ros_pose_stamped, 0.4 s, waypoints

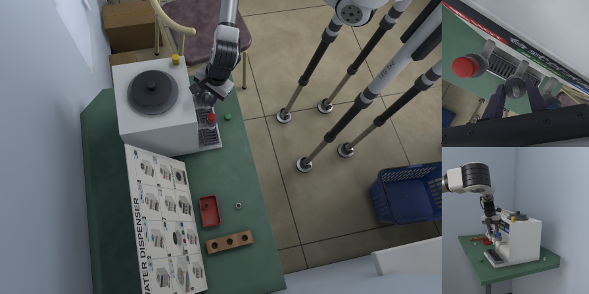R 709 61 172, 19 -1 -98, 60 -79 13, 36. Base. Camera 867 558 1121, -15 -32 -94, -95 30 5
pose: {position: {x: 0.7087, y: 0.0606, z: 0.1715}, orientation: {x: 0.941, y: 0.325, z: 0.091, w: 0.036}}
gripper: {position: 0.0360}
base: {forward: 0.0000, left: 0.0000, turn_left: 0.000}

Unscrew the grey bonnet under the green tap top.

pose: {position: {x: 0.7100, y: 0.0614, z: 0.1702}, orientation: {x: 0.932, y: 0.348, z: 0.092, w: 0.050}}
gripper: {position: 0.0465}
base: {forward: -0.0002, left: 0.0000, turn_left: 0.000}
